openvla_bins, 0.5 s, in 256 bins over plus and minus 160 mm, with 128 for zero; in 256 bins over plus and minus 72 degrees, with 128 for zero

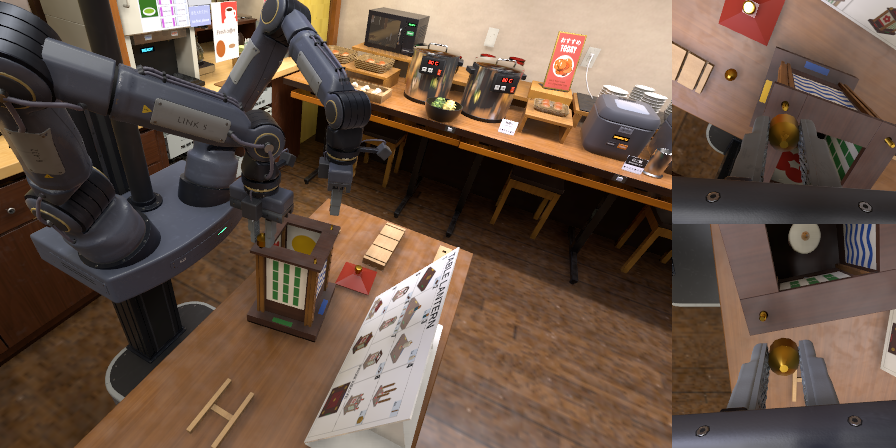R -149 29 735, -11 78 61, 92 31 -23, 23. L -2 -41 824, -11 79 61, -1 61 -79, 23. Base. Camera 772, 11 -78 -61

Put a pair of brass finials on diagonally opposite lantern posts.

125 108 134 129 120 122 42 128 128 128 128 128 128 43 128 128 128
